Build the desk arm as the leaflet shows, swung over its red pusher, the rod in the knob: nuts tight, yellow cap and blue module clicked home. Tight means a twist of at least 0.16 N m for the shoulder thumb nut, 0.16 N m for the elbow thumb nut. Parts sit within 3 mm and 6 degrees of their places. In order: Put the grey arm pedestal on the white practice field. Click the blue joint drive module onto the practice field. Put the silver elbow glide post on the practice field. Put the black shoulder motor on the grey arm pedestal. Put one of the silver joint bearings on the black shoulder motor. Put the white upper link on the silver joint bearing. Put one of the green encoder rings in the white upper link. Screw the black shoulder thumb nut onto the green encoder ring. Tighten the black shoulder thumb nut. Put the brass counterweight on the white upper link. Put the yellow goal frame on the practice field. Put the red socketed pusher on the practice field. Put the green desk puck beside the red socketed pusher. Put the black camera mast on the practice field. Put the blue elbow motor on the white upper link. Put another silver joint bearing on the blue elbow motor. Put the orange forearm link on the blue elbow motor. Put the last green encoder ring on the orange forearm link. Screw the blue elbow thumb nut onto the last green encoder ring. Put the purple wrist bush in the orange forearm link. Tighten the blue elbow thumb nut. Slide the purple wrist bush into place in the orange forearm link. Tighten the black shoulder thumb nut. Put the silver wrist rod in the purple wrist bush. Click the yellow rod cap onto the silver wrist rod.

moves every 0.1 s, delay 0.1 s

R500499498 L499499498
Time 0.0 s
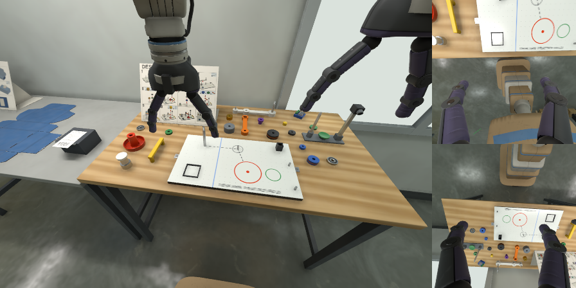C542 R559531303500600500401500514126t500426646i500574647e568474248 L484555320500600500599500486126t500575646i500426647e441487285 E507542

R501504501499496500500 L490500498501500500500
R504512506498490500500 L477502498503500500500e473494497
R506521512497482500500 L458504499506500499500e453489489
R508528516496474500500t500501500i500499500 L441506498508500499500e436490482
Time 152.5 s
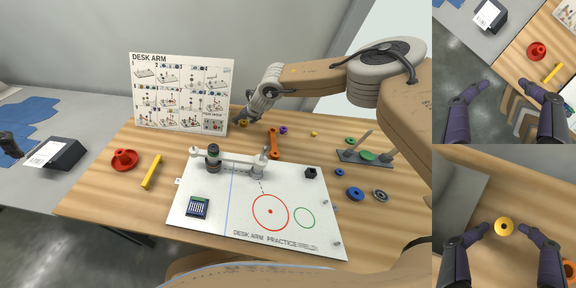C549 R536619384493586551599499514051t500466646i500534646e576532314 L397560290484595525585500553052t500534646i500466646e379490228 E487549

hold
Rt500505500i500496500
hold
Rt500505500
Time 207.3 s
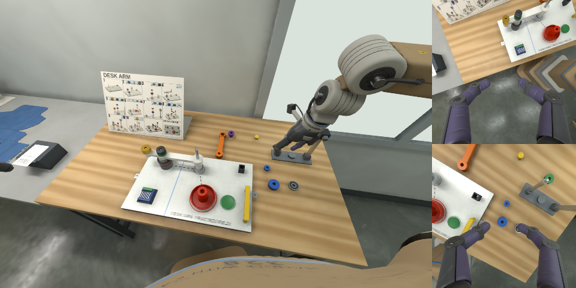C549 R562603330493598521595500530048t500467646i500532646e615528299 L397560292514595526588500453050t500534646i500467647e369504224 E487549

hold
hold
R512495505500502500500e504494495
R525493512500505500500e512489488
R539490521500510500500e515483483
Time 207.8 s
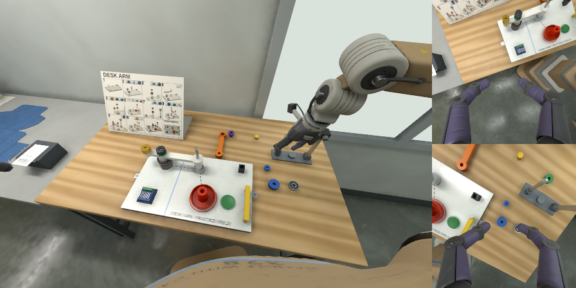C549 R565602331494598521596500529048t500467646i500532646e618526297 L397560292514595526589500453050t500534646i500467647e369504224 E487549

R550488527500515500500e514482482
R557485531500518499500e510483485
R558485532500519499500e504484490
R556486531500518499500e499489497
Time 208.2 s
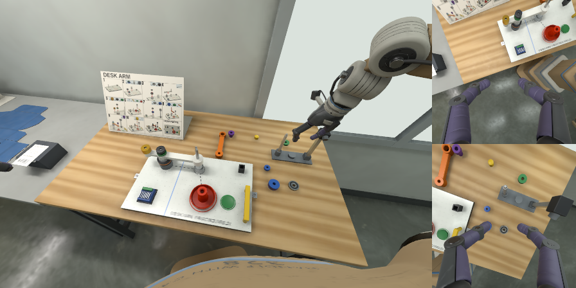C549 R583598341497598521599501511048t500467646i500532646e622520291 L397560292514595527589500453050t500534646i500467647e368504224 E487549

R555485530500517499500e496494502
R545488524500513499500e493496506
R532491517500508499500
R516494509501504498500
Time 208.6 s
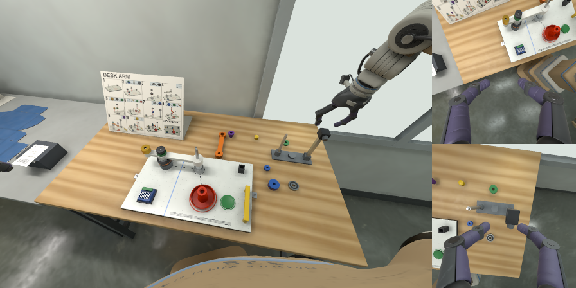C549 R605593353501598519599501488048t500467646i500532646e621517290 L397560292514595526589500453050t500534646i500467647e368504224 E487549

R505497502
L500499498
hold
hold
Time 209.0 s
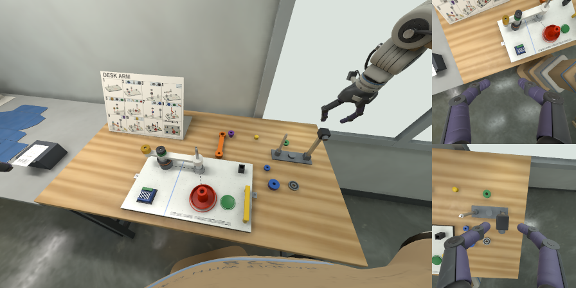C549 R609592356504598520599500484048t500467646i500532646e621517291 L397560292514595526589500453050t500534646i500467647e368504224 E487549

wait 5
R499498498
hold
hold
hold
R499510497500501501500
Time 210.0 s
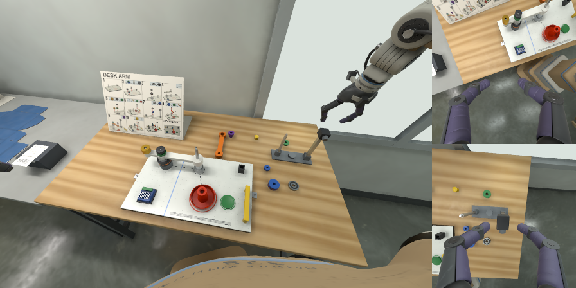C549 R609592355504598520599499484048t500467646i500532646e621517291 L397560292514595526589500453050t500534646i500467647e368504224 E487549

R498523496500502501500
R499529497
R499529498
R500523498
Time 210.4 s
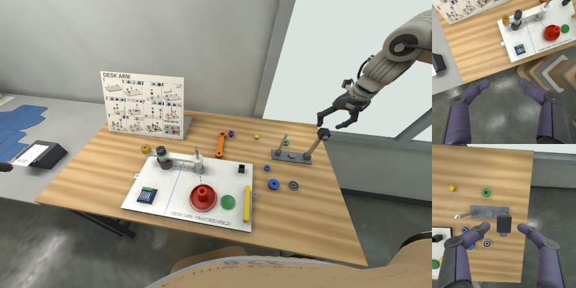C549 R608601355504598520598500482048t500467646i500532646e622522292 L397560292514595526589500453050t500534646i500467647e368504224 E487549

R500515498
R500507498
hold
hold
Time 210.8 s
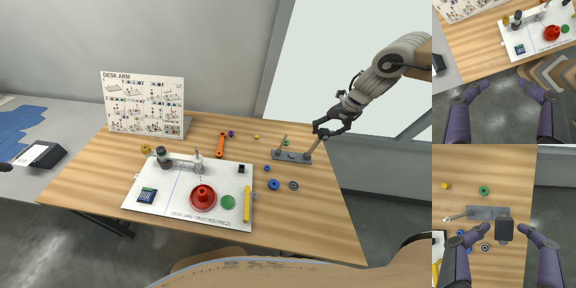C549 R608607355503598520598500482048t500467646i500532646e622524292 L397560292514595526589500453050t500534646i500467647e368504224 E487549

Rt500504500i500496500
hold
R500498499t500504500i500496500
Rt500504500i500496500
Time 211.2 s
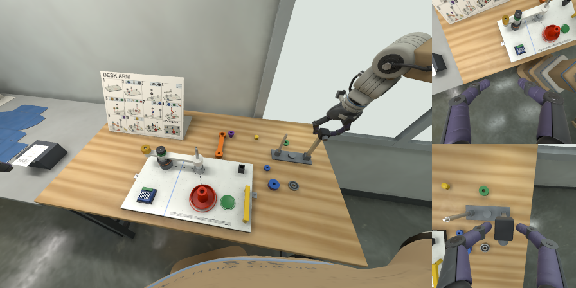C549 R608607355503598520598500482042t500470646i500529646e622524292 L397560292514595526589500453050t500534646i500467647e368504224 E487549

Rt500504500i500496500
Rt500504500i500496500
Rt500504500i500496500
Rt500504500i500496500
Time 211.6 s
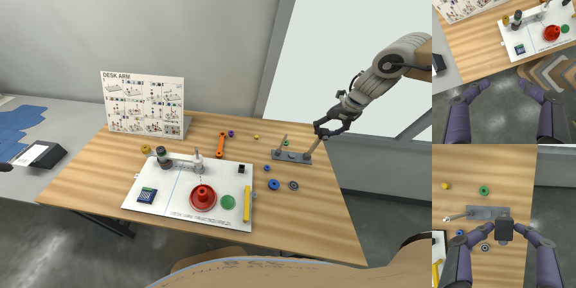C549 R608607355503598520598500482034t500475646i500525646e622524292 L397560292514595526589500453050t500534646i500467647e368504224 E487549

Rt500504500i500496500
Rt500499500i500499500
Rt500510497i500484495
Rt500522491i500469486
Rt500531485i500459477
hold
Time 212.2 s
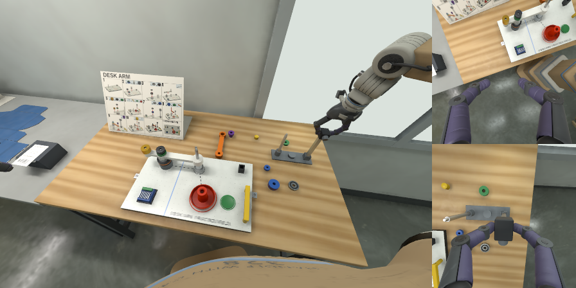C549 R608607355503598520598500482026t500478645i500521646e622524292 L397560292514595526589500453050t500534646i500467647e368504224 E487549

Rt500530485i500459476
Rt500529486
hold
R500497499
R500489499
R499480499
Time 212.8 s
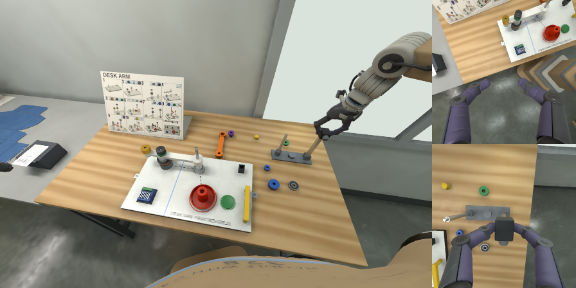C549 R608607355503598520598500482025t500479645i500521646e622524292 L397560292514595526589500453050t500534646i500467647e368504224 E487549

R499476498
R497475498
R487475496
R474477493
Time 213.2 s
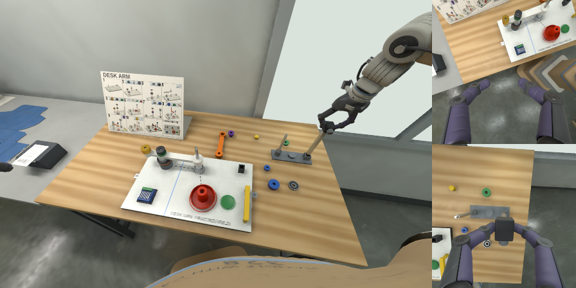C549 R607598355503598520598500482025t500479645i500521646e622520291 L397560292514595526589500453050t500534646i500467647e368504224 E487549

R458482489e486485508
R445487486e479480511
R438492484499501500500e473481515
R437496484e470486518
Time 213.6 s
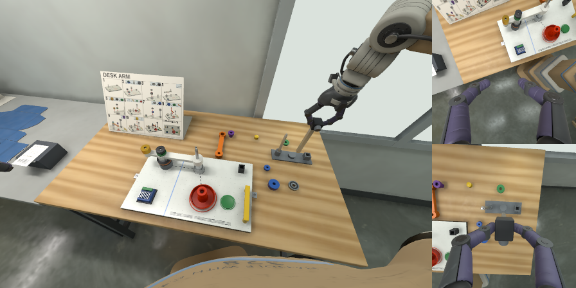C549 R589591351504598520598500482025t500479645i500521646e617514293 L397560292514595526589500454050t500534646i500467647e368504224 E487549

R437499484e465487519
R436501484e458485519
R438502484e456487517
R437503484
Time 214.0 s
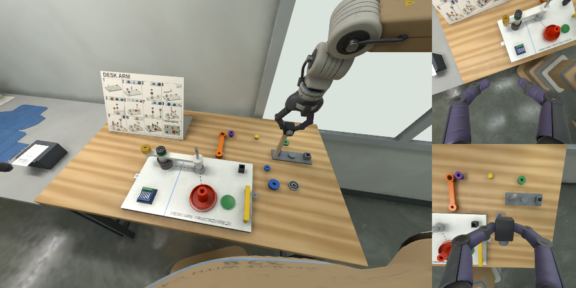C549 R562591345504598520598499481025t500479645i500521646e603508300 L397560292514595526589500454050t500534646i500467647e369504224 E487549

R439504484
R442504485
R453503487
R466502490
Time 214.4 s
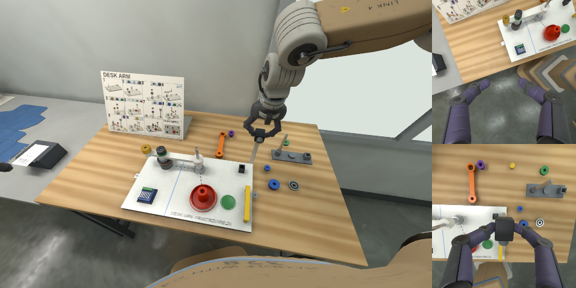C549 R535594338504598519598499481025t500480645i500521646e579506308 L397560291514595526589500454050t500534646i500467647e369504224 E487549

R484501495
R495500498
R501499499
hold
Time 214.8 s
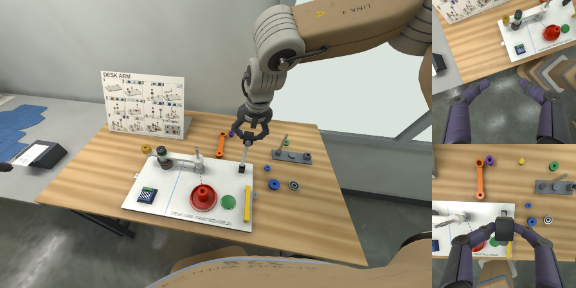C549 R530594337504598519598500481025t500480645i500521646e575506308 L397560292514595527589500453050t500534646i500467647e369504224 E487549

hold
hold
hold
hold
hold
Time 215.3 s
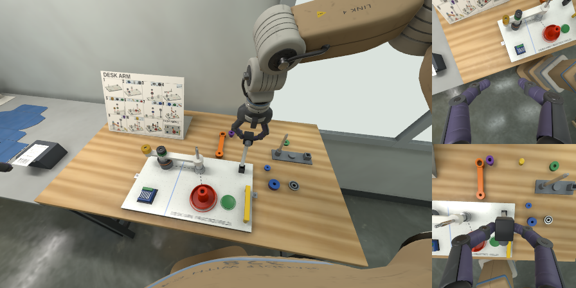C549 R530594337504598519598500482025t500480645i500521646e575506308 L397560291514595526589500454050t500534646i500467647e369504224 E487549

hold
R502499499
R503499500
hold
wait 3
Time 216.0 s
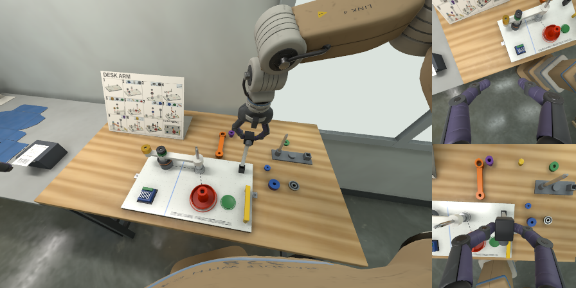C549 R531594338504598519598500482025t500480645i500521646e576506308 L397560291514595526589500453050t500534646i500467647e369504224 E487549

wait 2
R501505498
R501511497500500499500
R501513497
R501511498
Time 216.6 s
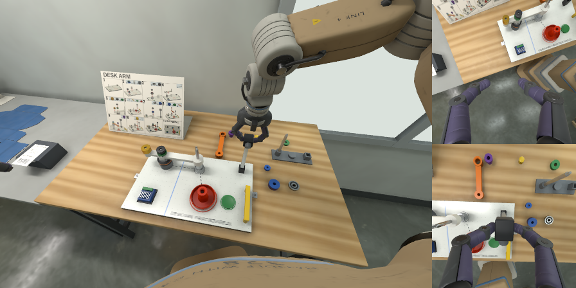C549 R530598337505598519598499482025t500480645i500521646e575508309 L397560292514595527589500453050t500534646i500467647e369504224 E487549

R501514499
R501516499
R501514499
R501508499
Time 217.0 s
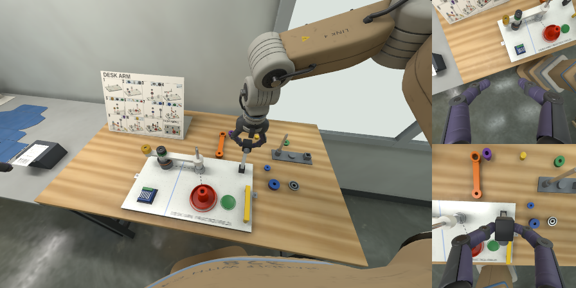C549 R530604337505598519598499482025t500480645i500521646e574512311 L397560291514595526589500453050t500534646i500467647e369504224 E487549

R502503499
hold
hold
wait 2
Rt500515495i500477491
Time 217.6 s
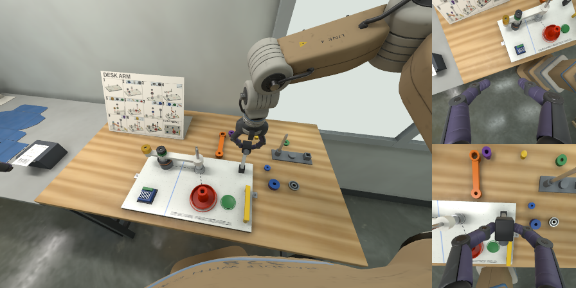C549 R530606337505598519598499482025t500480645i500521646e574513311 L397560292514595527589500453050t500534646i500467647e369504224 E487549

Rt500499500i500499500
Rt500498500i500502500
Rt500496500i500504500
Rt500491500i500509500
R501500499t500490500i500510500
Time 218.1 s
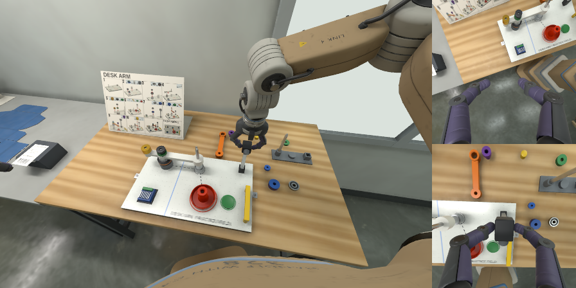C549 R530606337505598519598499482032t500476645i500524646e574513311 L397560292514595526589500453050t500534646i500467647e369504224 E487549

Rt500493501i500507501
hold
R501492499
R502481499i500499500
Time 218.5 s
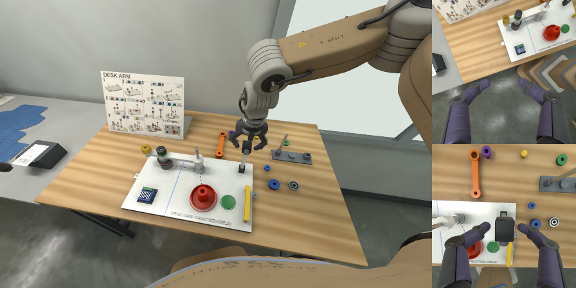C549 R530606337505598519598499482049t500467646i500533647e573513312 L397560291514595526589500453050t500534646i500467647e369504224 E487549

R502470497501499500500i500499500e503480492
R503464493501498500500e505474489
R505468485501497500500t500494500i500506500e508475488
R509481477501496500500e512483490
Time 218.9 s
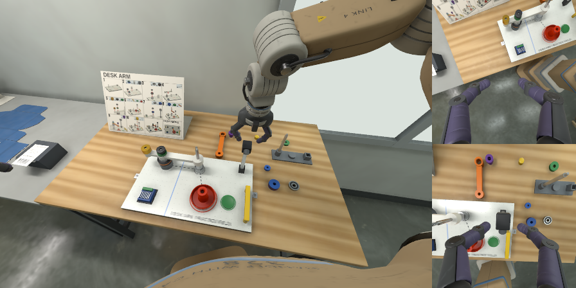C549 R531594335504598521599499483048t500467646i500532647e575506308 L397560291514595527589500453050t500534646i500467647e369504224 E487549

R516500472501495500500e517495495
R524517469501494500500
R531532470502492500500
R535542476502490500500
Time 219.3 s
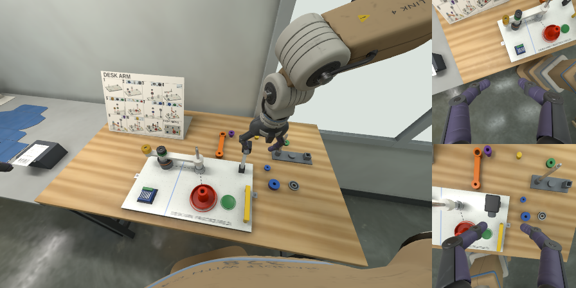C549 R538596324502597524600500492059t500462646i500538647e583502306 L397560292514595526589500453050t500534646i500467647e369504224 E487549

R536547485502490500500
R537550491502490500500
R535548498503491501500
R533547503503492501500e545553491
